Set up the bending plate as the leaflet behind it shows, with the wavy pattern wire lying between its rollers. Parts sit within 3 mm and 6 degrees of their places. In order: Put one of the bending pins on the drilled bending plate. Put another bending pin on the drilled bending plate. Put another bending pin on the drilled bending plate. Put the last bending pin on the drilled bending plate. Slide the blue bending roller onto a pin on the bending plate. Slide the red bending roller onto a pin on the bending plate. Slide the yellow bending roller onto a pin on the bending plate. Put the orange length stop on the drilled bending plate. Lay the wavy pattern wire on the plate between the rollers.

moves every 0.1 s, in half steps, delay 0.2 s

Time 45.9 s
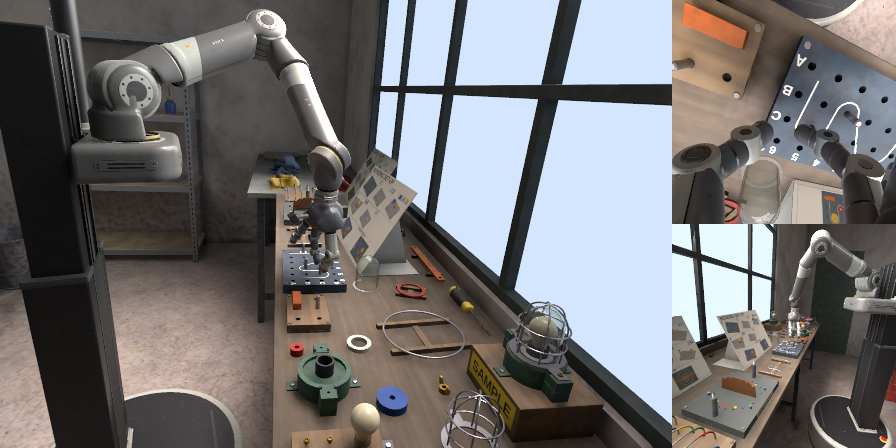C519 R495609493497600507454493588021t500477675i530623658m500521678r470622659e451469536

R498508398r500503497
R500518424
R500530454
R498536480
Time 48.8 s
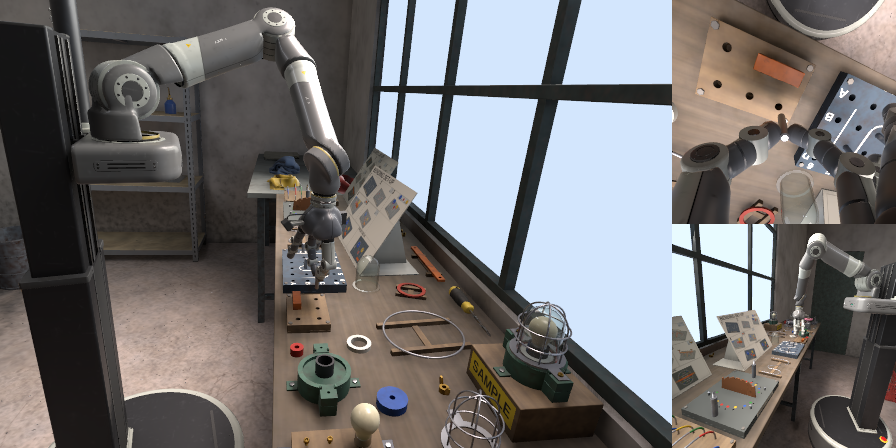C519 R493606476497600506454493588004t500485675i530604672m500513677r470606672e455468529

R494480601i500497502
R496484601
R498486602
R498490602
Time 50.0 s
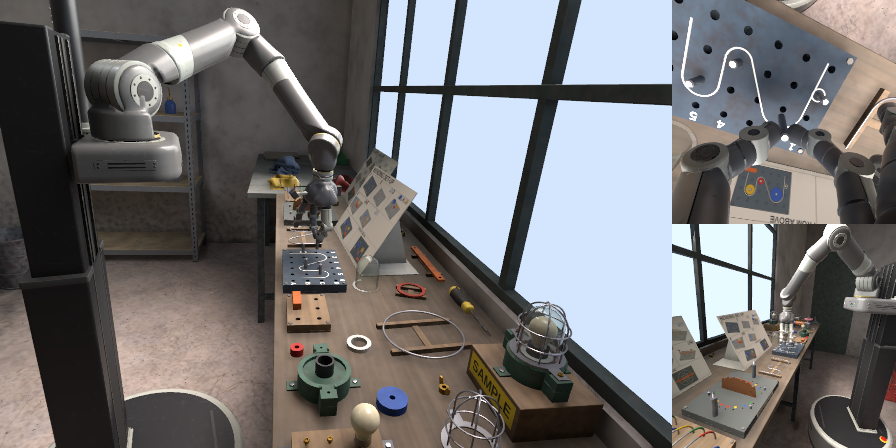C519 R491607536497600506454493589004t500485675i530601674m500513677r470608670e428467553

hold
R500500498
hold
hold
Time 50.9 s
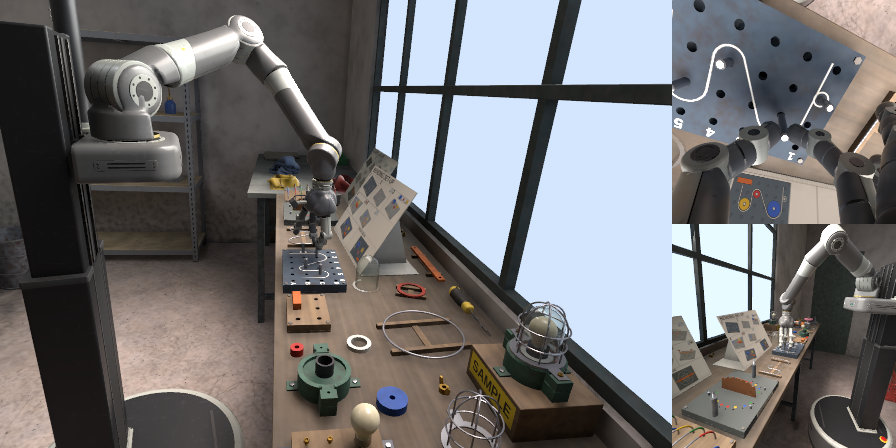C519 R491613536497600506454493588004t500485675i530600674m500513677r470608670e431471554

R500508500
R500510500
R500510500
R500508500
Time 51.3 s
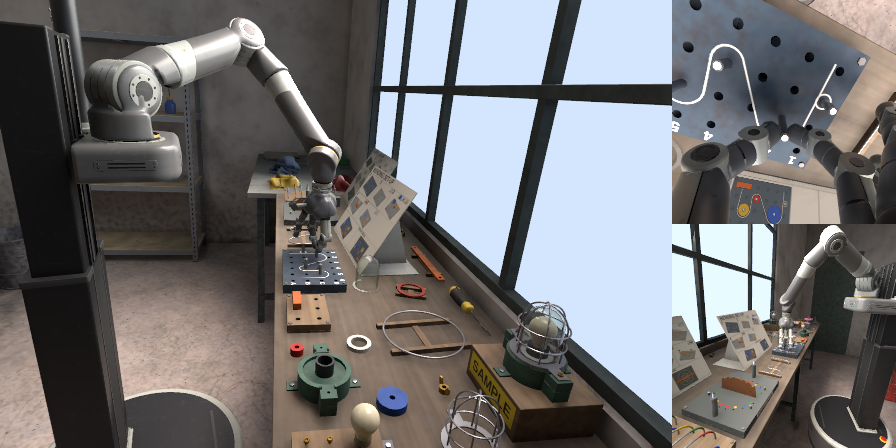C519 R491615536497600506454493588004t500485675i530600674m500513677r470608670e431472554

R500508500
R500510498
R500510498
hold
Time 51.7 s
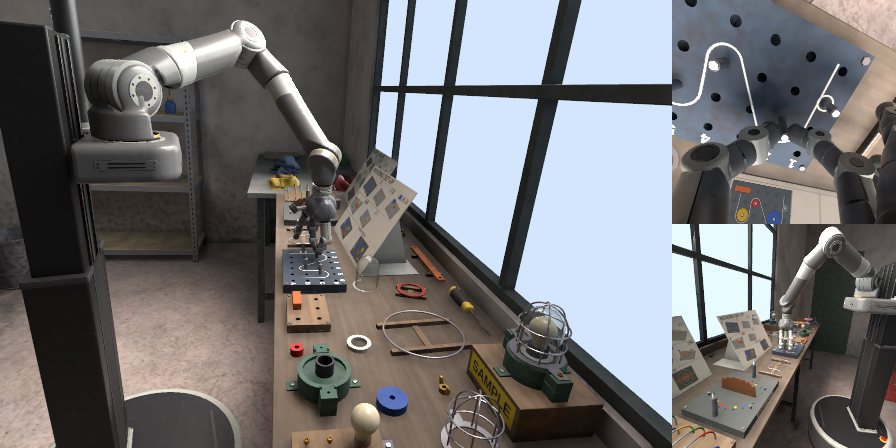C519 R492617537497600506454493588004t500485675i530600674m500513677r470608670e432474554

R500500500
hold
hold
Rt500505498i500499500m500491497
Rt500501500i500499500m500499500
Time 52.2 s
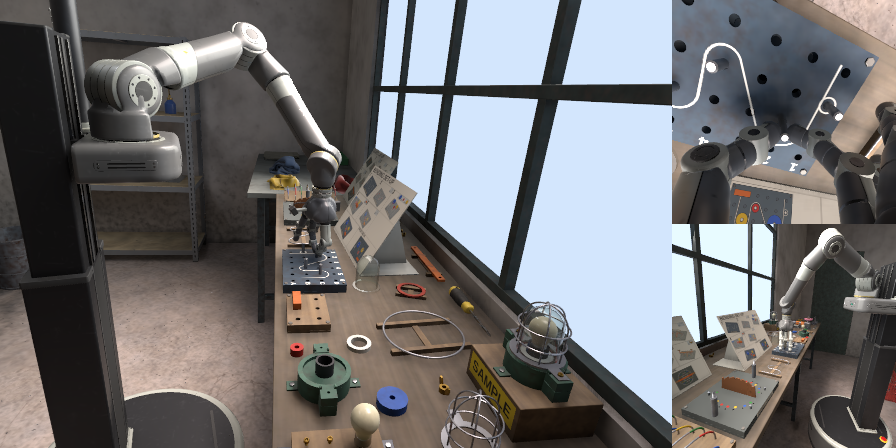C519 R491618536497600506454493588004t500485675i530600674m500513677r470608670e433475554

Rt500499500i500501500m500501500
Rt500497500i500501500m500502500
Rt500496500m500503500
Rt500492500i500505497m500507500r500504497
Rt500484500i500513492m500516500r500509494
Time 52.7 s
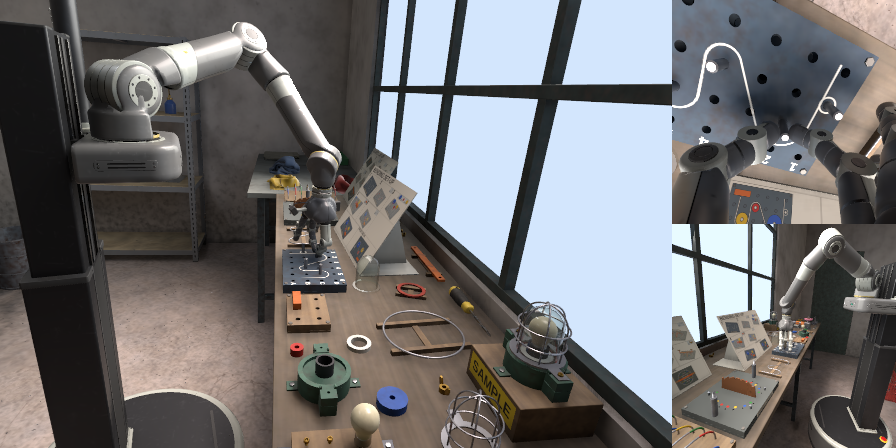C519 R491618536497600506454493588009t500483675i530601674m500515678r470608670e433475554

Rt500477500i500514491m500522500r500513490
Rt500477500i500512491m500523500r500512491
Rt500484500i500510492r500508493
Ri500510492m500508500r500505495
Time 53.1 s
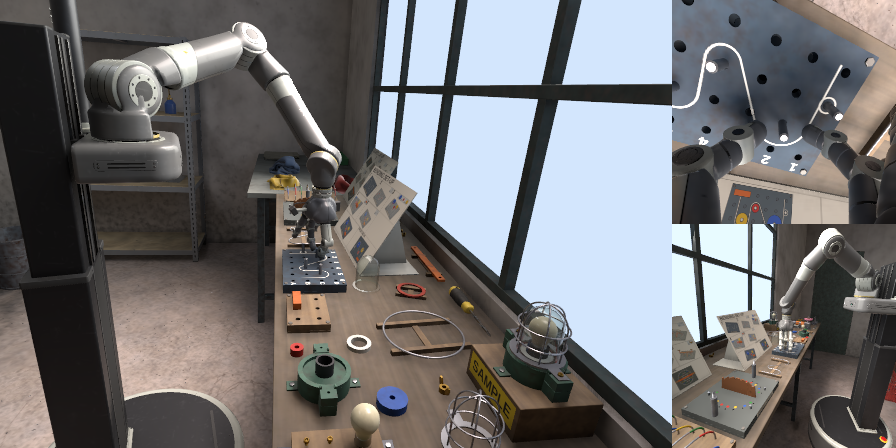C519 R491618536497600506454493588044t500466676i530613667m500533678r470617664e433475554

Ri500508494r500503497
Rr500502498
hold
R500492500i500502498
R500474500
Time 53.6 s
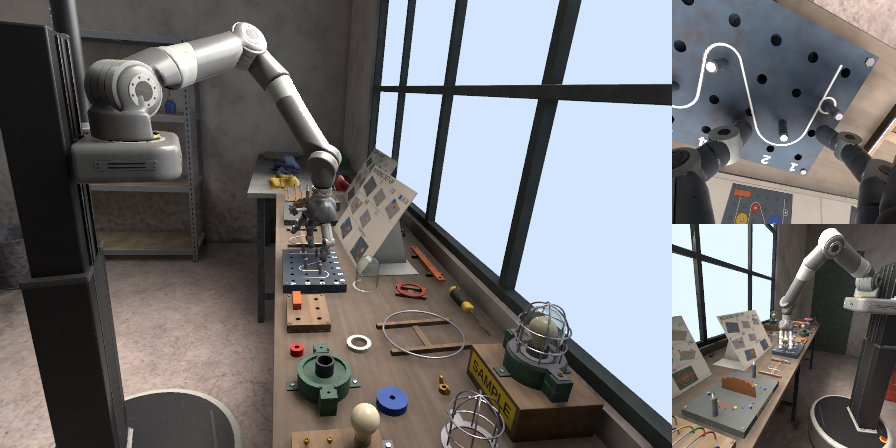C519 R491618536497600506454493588066t500454675i530623658m500544678r470624658e433475554

R503460488500502500500
R509454463498504500500
R517460436498506500500e511480483
R525478412498508500500
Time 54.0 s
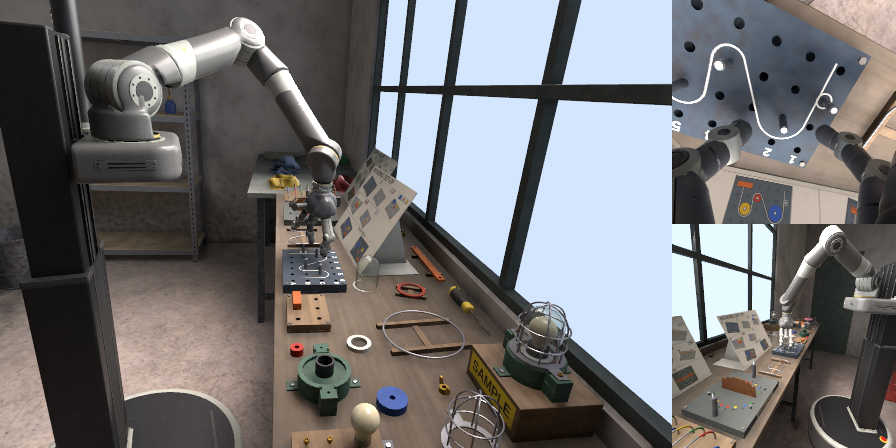C519 R492613535497600506454493589067t500454675i530623659m500544678r470624657e431471553

R528492399500508500500
R530500395500508500500
R529502393498508500500
R529502393498508500500
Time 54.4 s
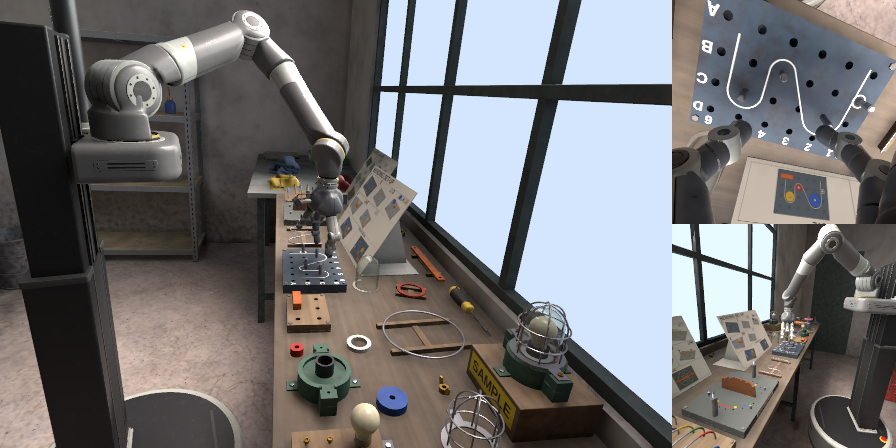C519 R497608518498600506459494591067t500454675i530623659m500544678r470624657e438468548

R529502393498508500500e555518455
R527502393498508500500e551520456
R528502395498508498500e550520450
R530500395500508498500e550518444
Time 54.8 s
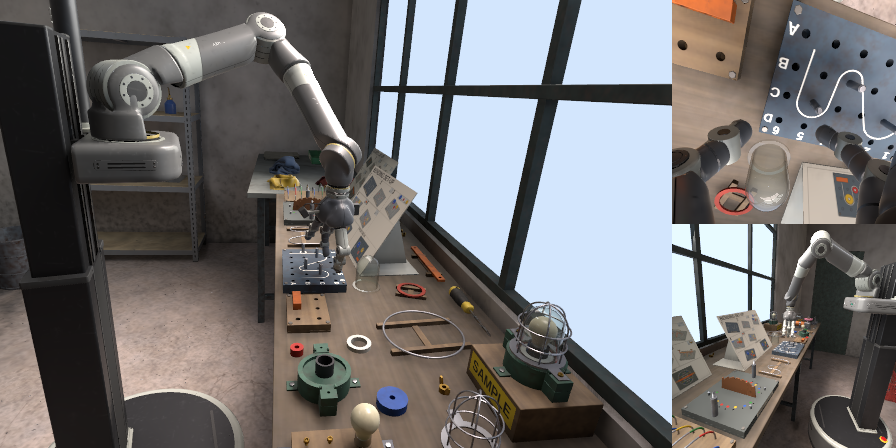C519 R503608494498600505465494593067t500454675i530623659m500544678r470624657e450471537

R528500395500508500500
R530500395498508500500
R529500393498508498500
R528500395498508498500
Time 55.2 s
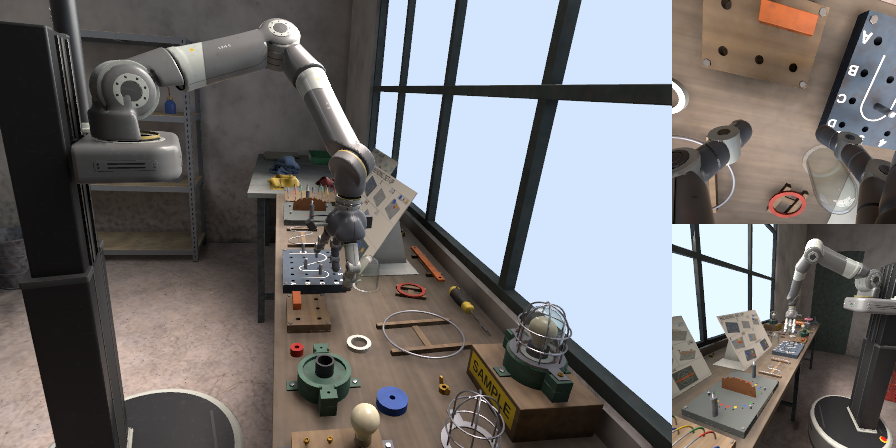C519 R510608471498600505470495595067t500454675i530623659m500544678r470624657e462475525

R528500395498508498500
R527500393498508498500
R528500395498508498500
R528498395498508500500e528532425
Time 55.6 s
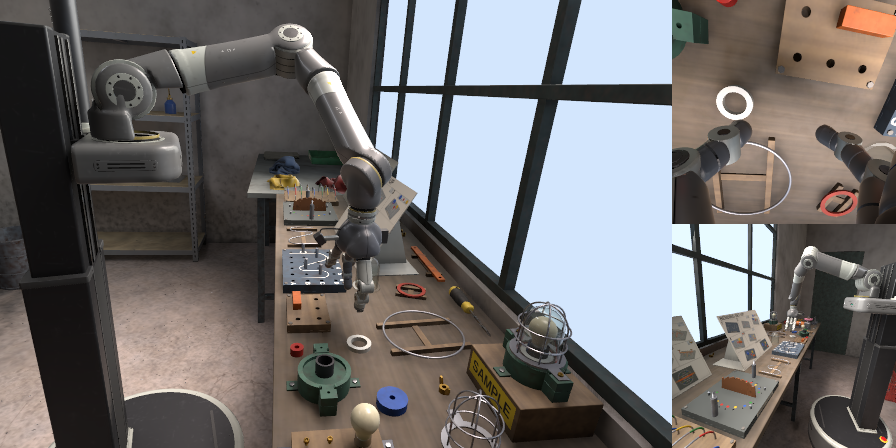C519 R516608448499600504476496597067t500454675i530623659m500544678r470624657e471480509

R528498395498508500500e524534424
R530500395498508498500e519530418
R527500393498508498500e515532414
R527498393498508498500
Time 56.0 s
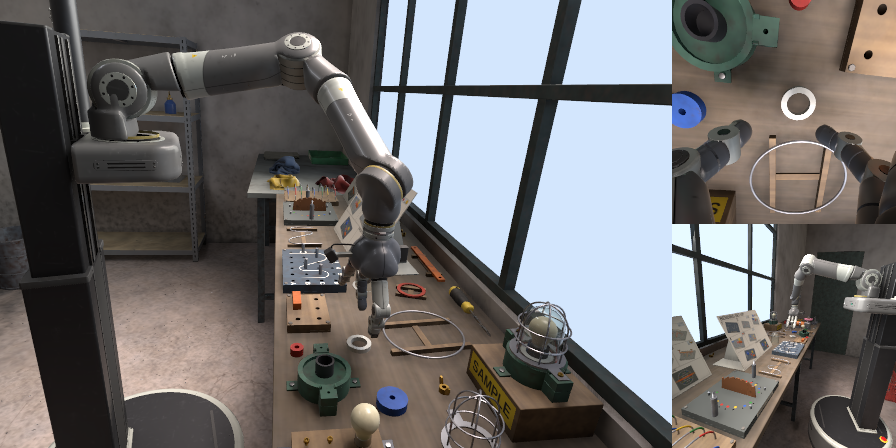C519 R522608424498600503482497598067t500454675i530623659m500544678r470624657e477486492

R528504397498508498500
R526510404498508498500
R518520426500506498500
R509530463500504498500
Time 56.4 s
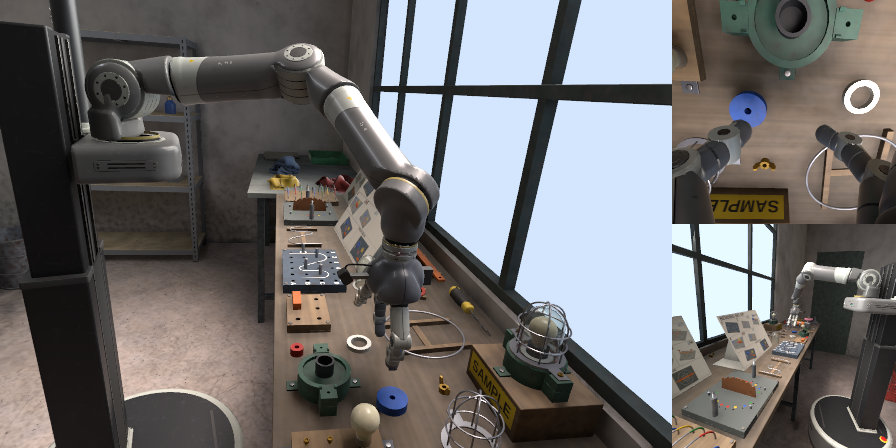C519 R529608401499600502488498599067t500454675i530623659m500544678r470624657e480494472

R503530492
R502516504
hold
hold
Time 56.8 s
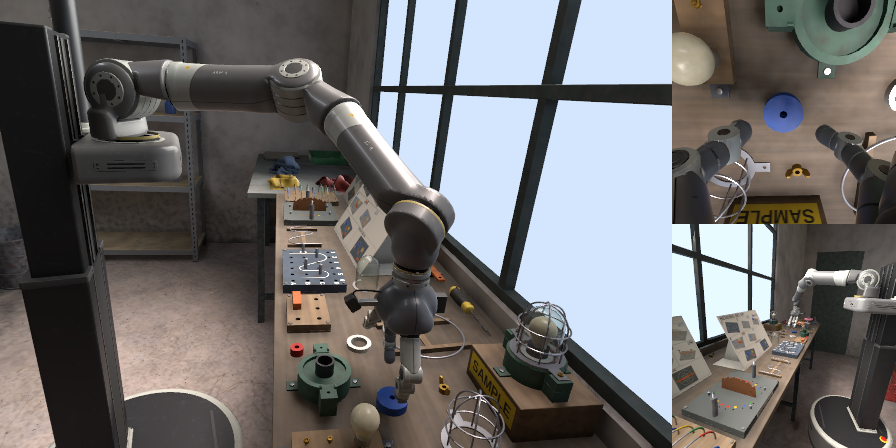C519 R531614391499600502491498600067t500454675i530623659m500544678r470624657e479502461

R500514500
R500528500
R500540498
R500544498
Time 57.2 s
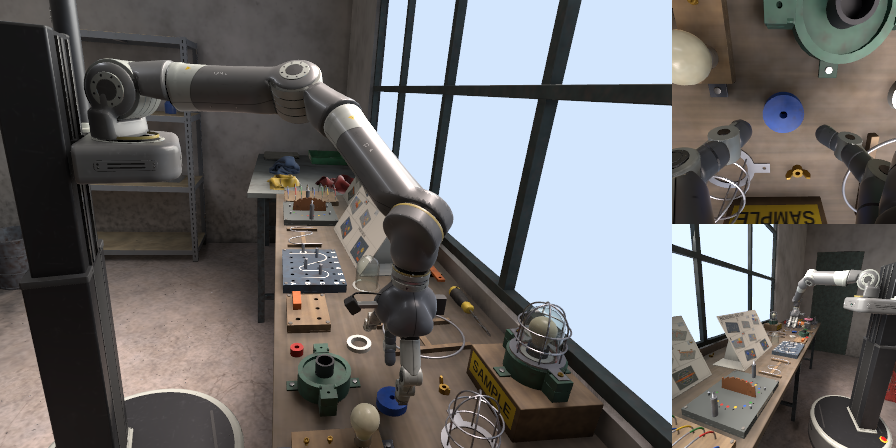C519 R531616391500600502491498600067t500454675i530623659m500544678r470624657e479503461

R498540500
R500530500
R500516500
R500504500
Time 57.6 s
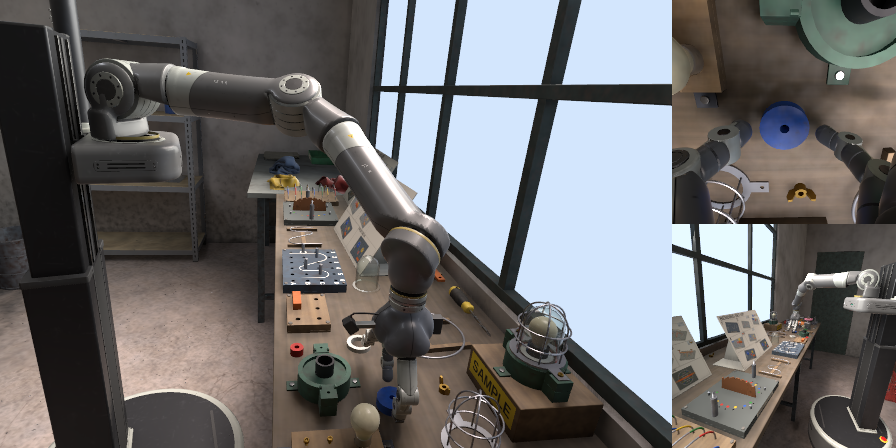C519 R531625391499600502492498600067t500454675i530623659m500544678r470624657e479509459

hold
hold
Rt500505500i500502498m500495500
hold
Rm500495500
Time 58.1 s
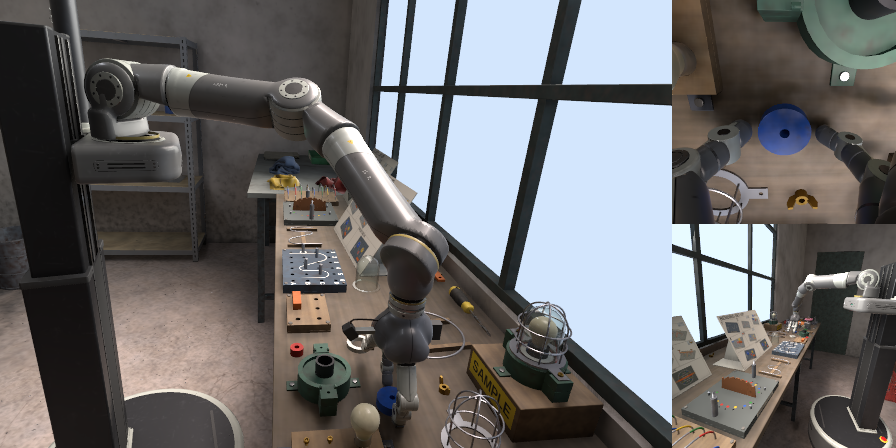C519 R531627391500600502491498600067t500454675i530623659m500544678r470624657e479511459

Rt500505500m500495500
Rm500495500
Rt500505500m500495500
Rt500504500m500500501
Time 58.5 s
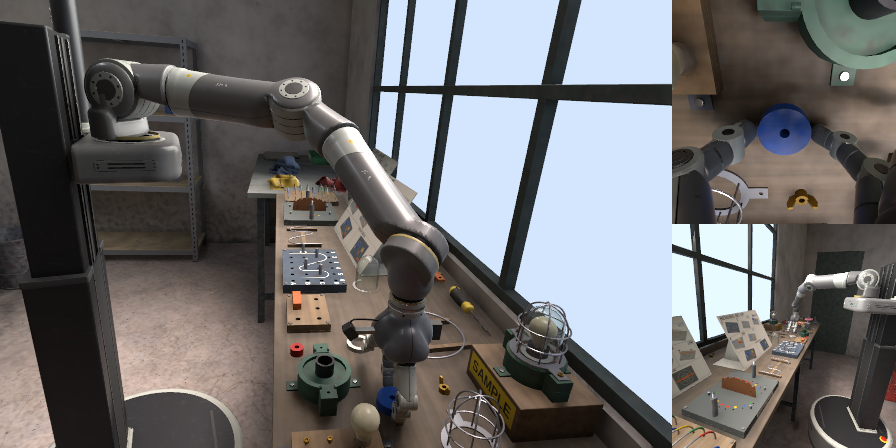C519 R531627391500600502491498600055t500459676i530622659m500538678r470624657e479510459

Rt500505500m500501500
Rt500501500i500502498m500496499
Rt500504499i500499500m500489497r500496504
Rt500508498i500495504m500483496r500493506
Rt500509498i500493506r500493506
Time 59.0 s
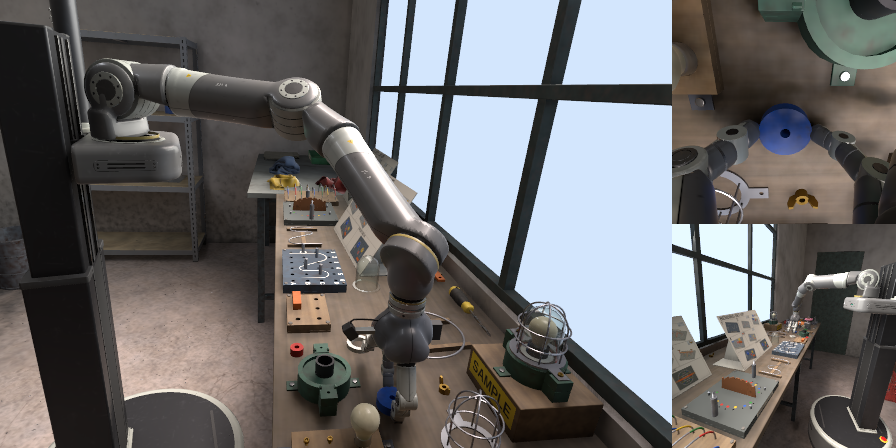C519 R531627391500600502491498600051t500463676i530622660m500537678r470624657e479510459

R500490500t500510498i500494505m500484497r500492506
R500474500i500495503r500492506
R498452504500496498500i500496503r500492506
R497430512500486500500i500498501m500485496r500492505
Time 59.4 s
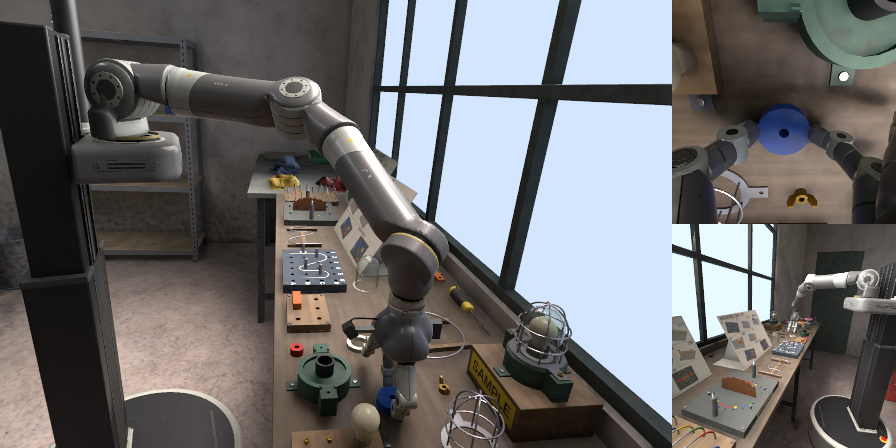C519 R531626391500600502492498600049t500463676i530612667m500535678r470616664e479510459

R493426533500476500500i500501499r500492505
R485436563500470500500r500492505
R479456588500468502500i500497502r500492504
R476474600500470502500i500495503
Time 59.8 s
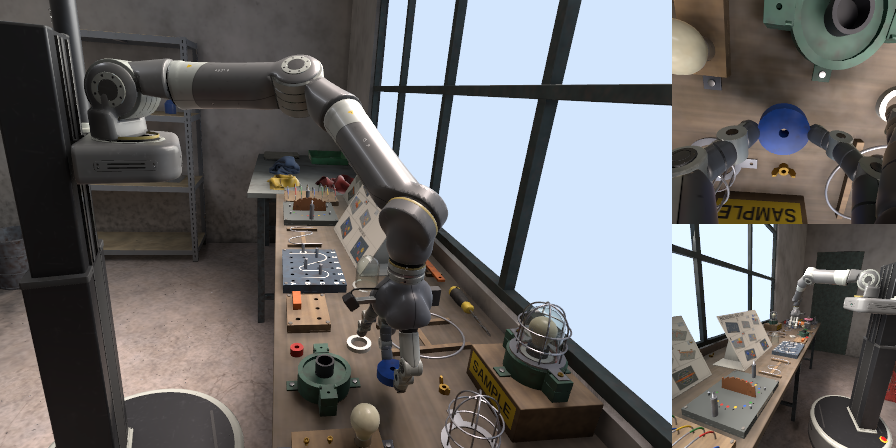C519 R530612396501600501479499598049t500463676i530608670m500535678r470606671e480499465

R474490604500472502500
R475498606500472502500i500498501r500496502e487474591
R475500606500474502500i500498501r500496502e483480590
R475500606500474502500
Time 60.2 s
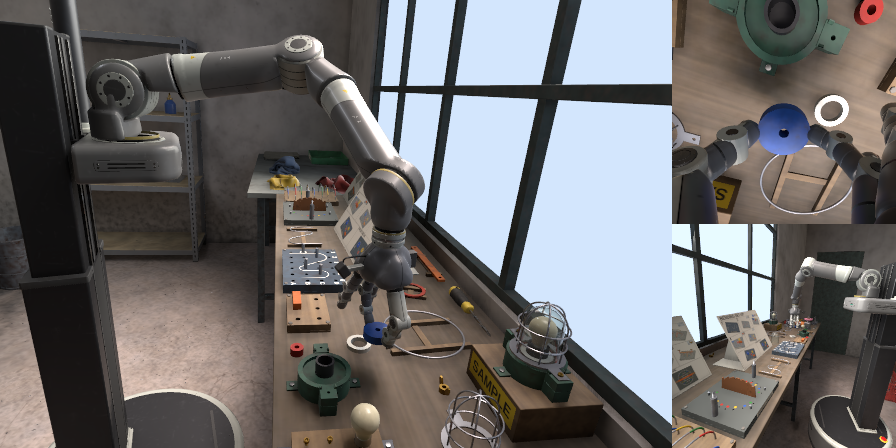C519 R525607418500600501457499590049t500463676i530604673m500535678r470599675e478488485

R472500605500474502500
R472500605500474502500i500498501
R473500607500474502500
R475498606502474500500
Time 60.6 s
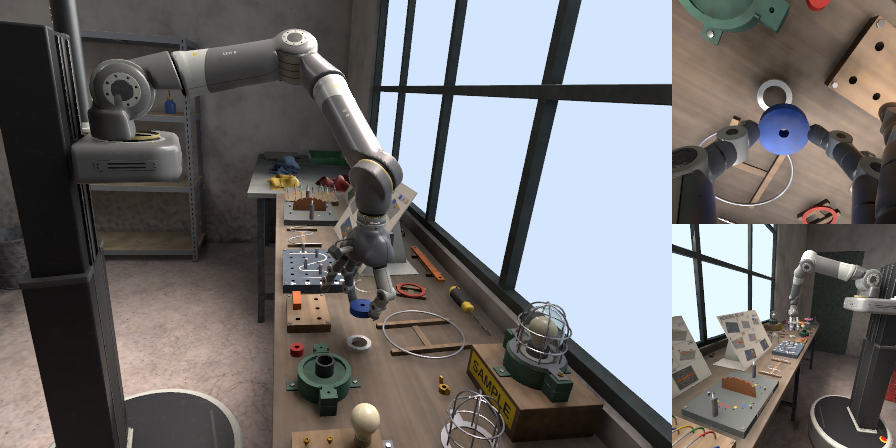C519 R519608441499600501440499580049t500463676i530602673m500535678r470595676e473483505

R472498605502474500500i500498501
R472496603500474502500e456484572
R470496605500476502500
R472496605500476500500
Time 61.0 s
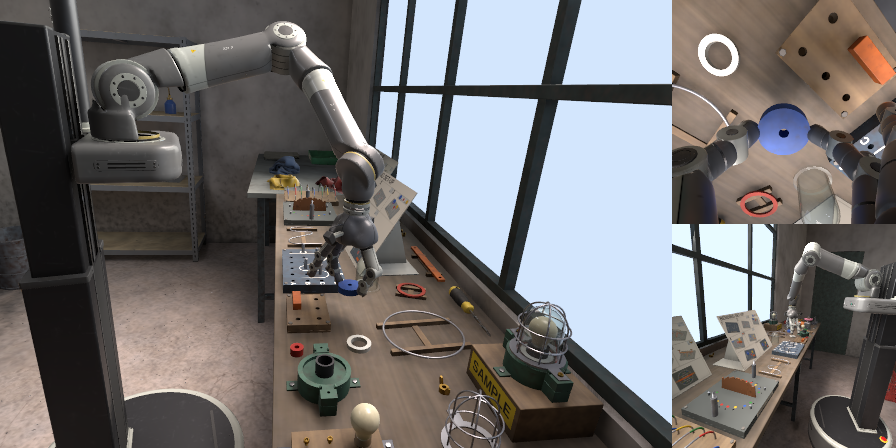C519 R513608464499600501425499566049t500463676i530600674m500535678r470595676e465477521

R470496603500476500500
R468496603500476502500
R470496605502476502500
R468496603502476502500e442490551
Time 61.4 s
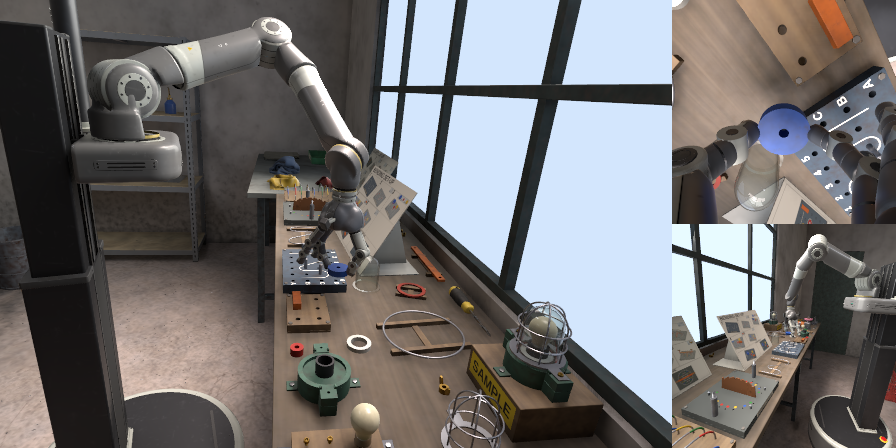C519 R506607487499600500414499551049t500463676i530600675m500535678r470595676e454473535

R468494603500476500500e438492551
R468494603500476500500
R468494603500478500500
R470498603500478502500
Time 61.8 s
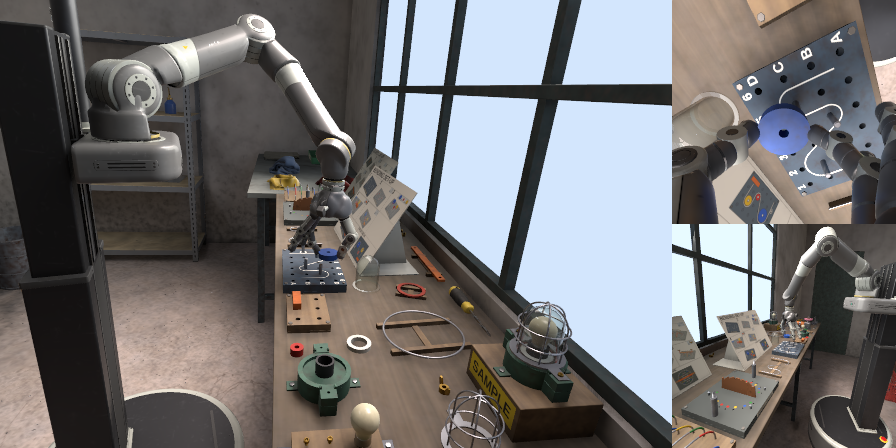C519 R499607510499600500406499534049t500463676i530600675m500535678r470595676e440470547

R474502594500476502500
R476508576502476500500
R484516549502482500500
R494522521
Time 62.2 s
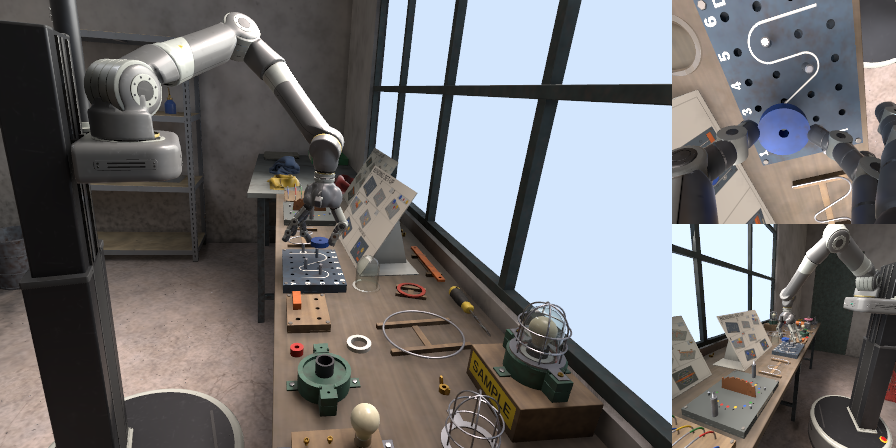C519 R493607532498600500401498516049t500463676i530600675m500535678r470595676e428469554

R498520504
R500510500
hold
hold
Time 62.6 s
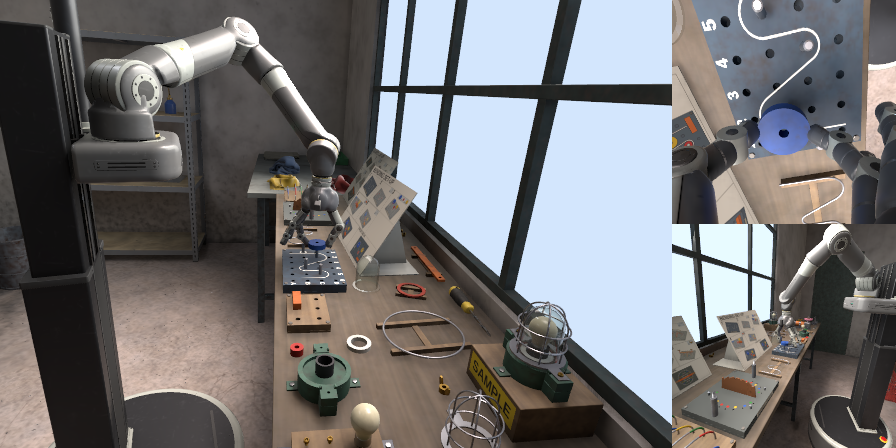C519 R491612536498600500401498511049t500463676i530600675m500535678r470595676e426471557

hold
hold
R500500500
R500504500
R502506500
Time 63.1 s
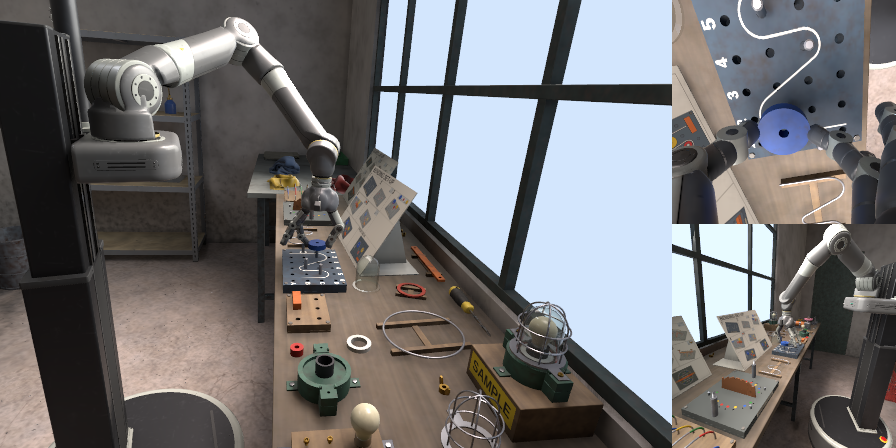C519 R491612536498600500401498511049t500463676i530600675m500535678r470595676e427472557

R502508500
R500508500
R498508500
R498508498
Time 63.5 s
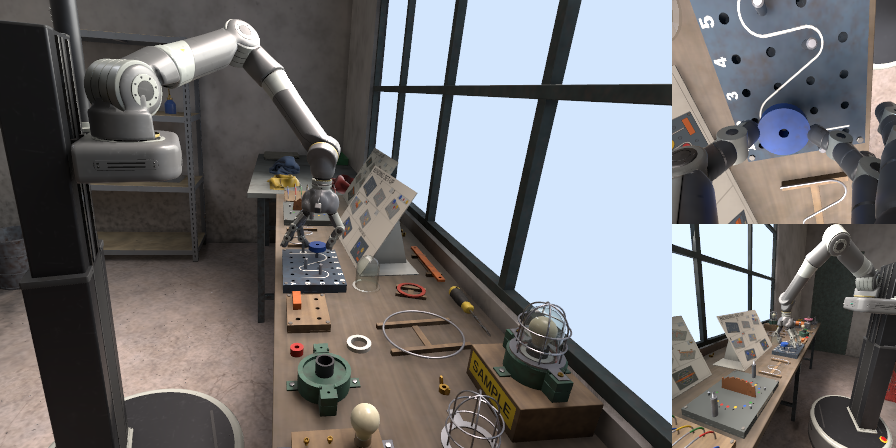C519 R492613536498600500401498511049t500463676i530600675m500535678r470595676e427473557

R500508498
R500508500
R500508500
R500508500
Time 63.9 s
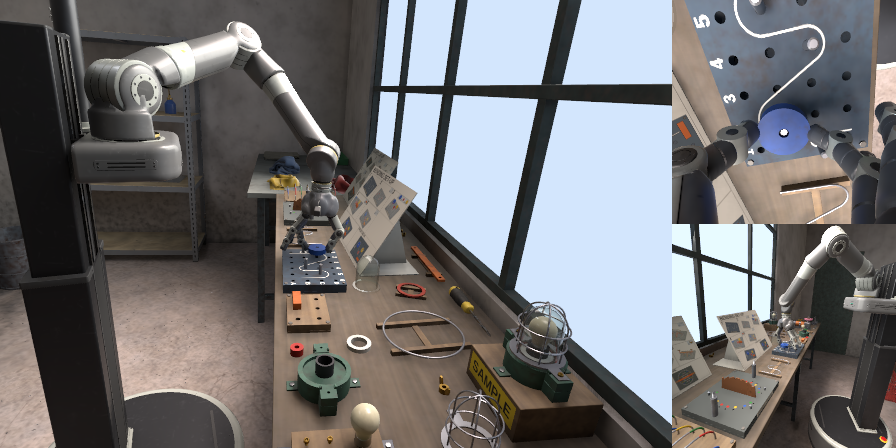C519 R492616536498600500401498511049t500463676i530600675m500535678r470595676e428474557

R500508500e496512506
R500508500e495512506
R500508500e500508502
R500506500e502508502
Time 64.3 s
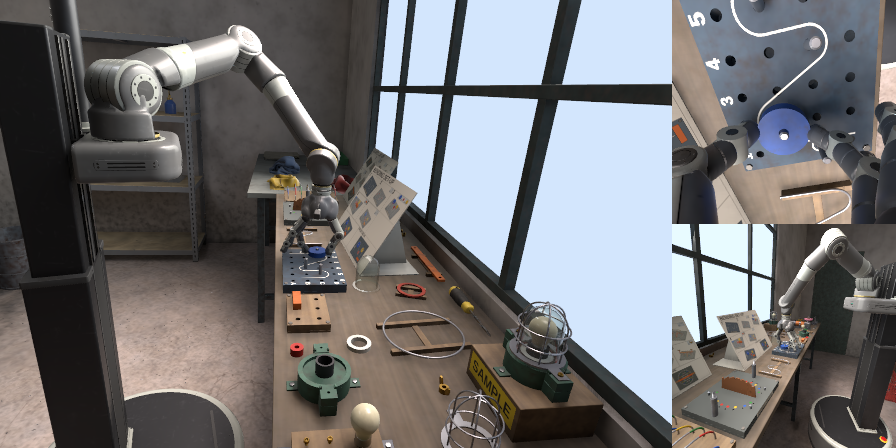C519 R492618536498600500401498511049t500463676i530600675m500535678r470595676e429476557

R500506498e502506502
R500506500e502502500
R500502500500500498500e502498498
hold
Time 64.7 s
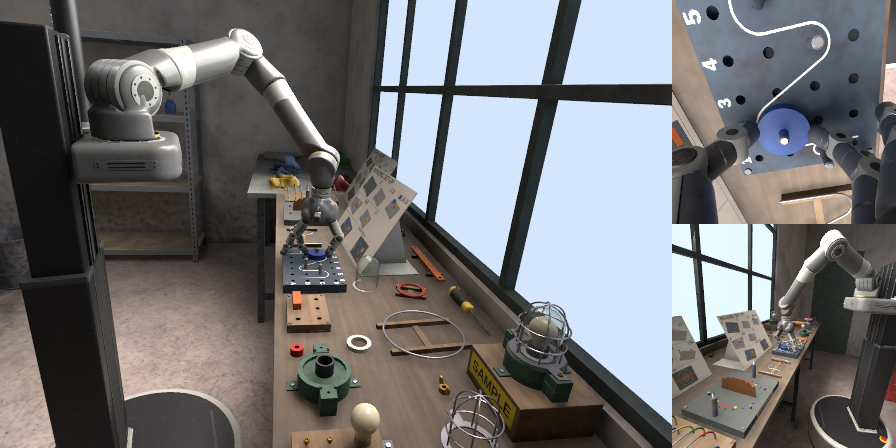C519 R492620536498600500401498511049t500463676i530600675m500535678r470595676e429478558

hold
R500500500t500507498i500499500m500489497
Rt500503499m500496499
Rt500499500i500501500m500501500
Rt500498500i500501500m500502500
Rt500497500m500503500
Rt500496500m500504500
Rt500494500i500512493m500506500r500514492
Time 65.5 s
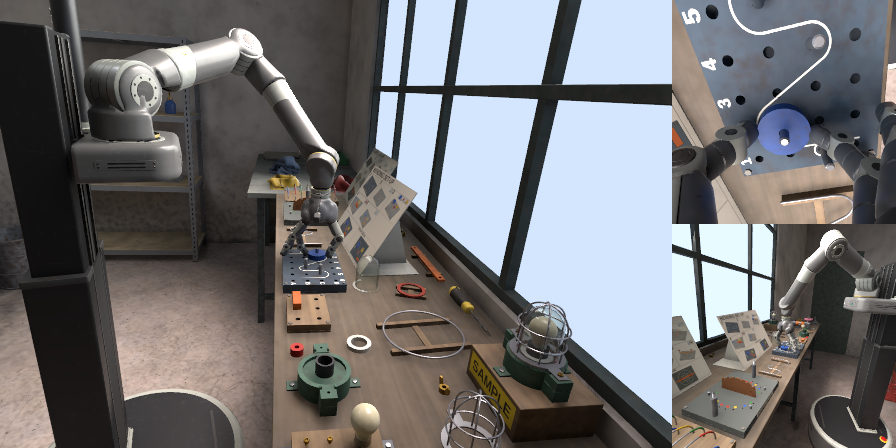C519 R492620536499600500401499511053t500461676i530600675m500537678r470595676e429478558

Ri500518488r500519489
Ri500517488r500520488
Ri500510492m500501500r500517488
R500498498i500507495r500511491
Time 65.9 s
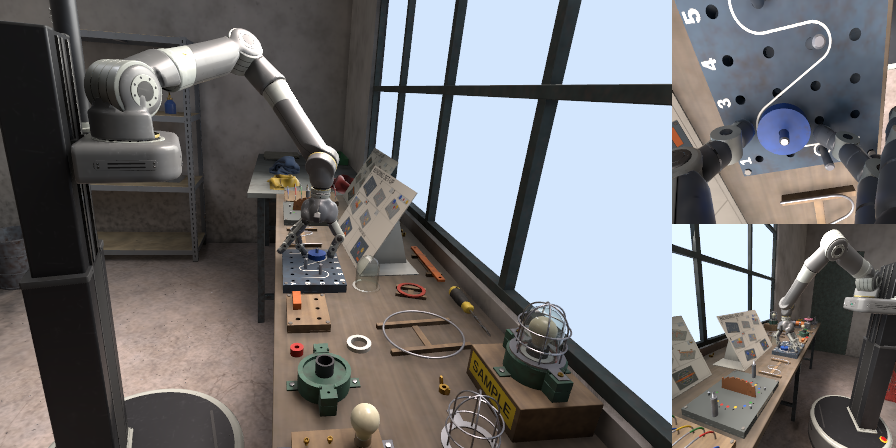C519 R492620537499600500401499511063t500456676i530613667m500542678r470609669e429478558

R500482498i500506495r500507494
R500464496500498500500i500505496r500504497
R498456480500494500500i500506495
R496458456498490502500
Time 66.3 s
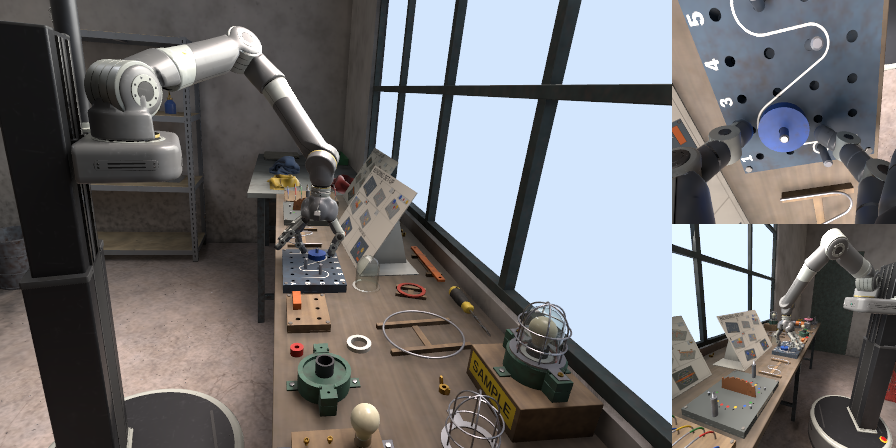C519 R492617536499600500401499511064t500455676i530619662m500543678r470623658e428477558

R498470428500484502500
R496486402500482500500
R493494390500482500500e540492471
R493496390500484502500
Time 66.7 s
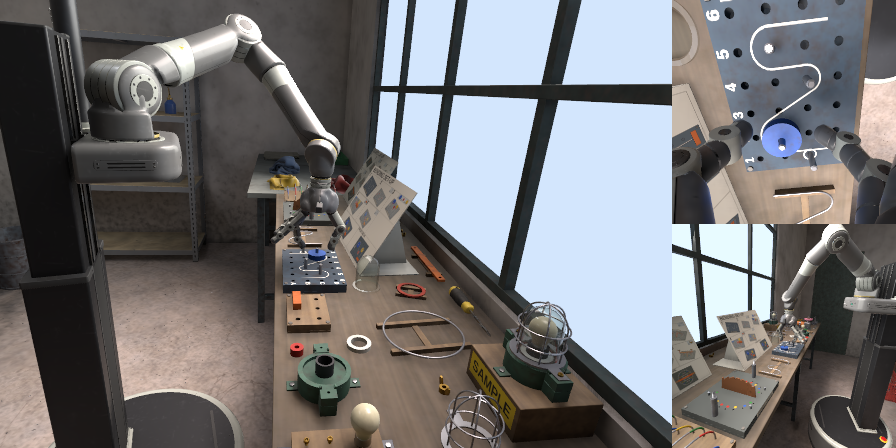C519 R491610524499600500400499501064t500455676i530623658m500543678r470625657e429470554

R495498392498484500500
R495498392498482500500
R493498390500482500500
R493498390500482500500e551510456
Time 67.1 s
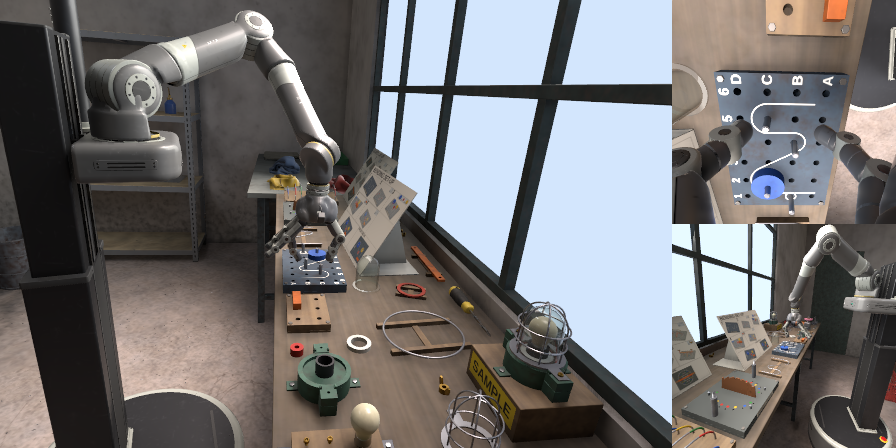C519 R490609500499600500401499488064t500455676i530623658m500543678r470624657e439468547

R493498390498482502500e549514458
R495496392498484500500e550516452
R495498392500484500500e552516446
R493498390500482500500e551518442
